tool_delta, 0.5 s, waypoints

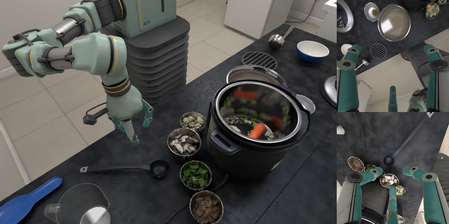R -100 489 363, 13 99 -6, -15 8 99, 52, tips 0 -34 147, 29 17 147, -30 17 147. L 337 238 782, 0 100 0, -75 0 -66, 142, tips 0 82 147, 71 -41 147, -71 -41 147. Camera 708, -1 75 66, 100 2 0

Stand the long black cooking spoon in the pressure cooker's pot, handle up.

R610511587493502523499t500500500i501500500m500500500 L500500500500500500500
